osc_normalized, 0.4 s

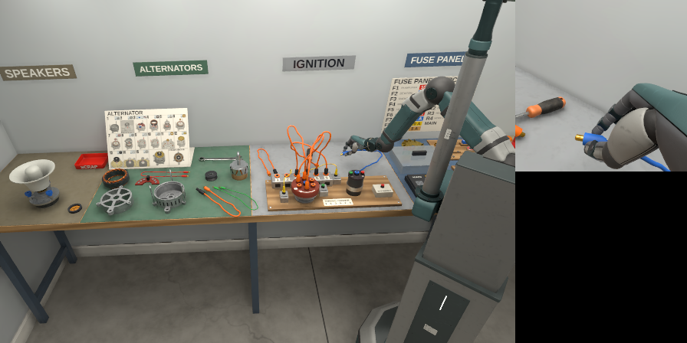R 255 638 953, -11 50 -86, 63 70 33, 3, tips 16 34 124, 17 59 126, 6 45 62. Base. Camera -1138 6 1895, 61 54 -58, 65 -76 -2

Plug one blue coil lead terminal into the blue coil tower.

[-0.247, -0.171, 0.210, -0.129, -0.553, 0.412, 1.00, 0.001, 0.006, 0.000, 0.001, -0.001, -0.001, 0.000, 0.000, 0.000, 0.000, 0.000, 0.000]
